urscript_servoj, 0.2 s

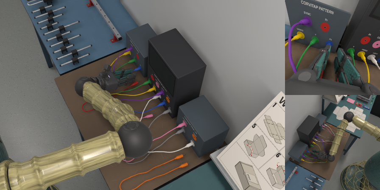R joints 92 13 61 108 11 86 119, 790 126 45, 95 3 -30, 3 -100 0, 22. Torso joints 616. Camera 367 -743 1333, 27 48 -83, 87 -49 0
servoj([1.6134, 0.2195, 1.0564, 1.8893, 0.1862, 1.5017, 2.0694])
rq_move(205)
set_torso([0.616])

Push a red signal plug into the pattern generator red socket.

servoj([1.6079, 0.1984, 1.0646, 1.8741, 0.1950, 1.5074, 2.0654])
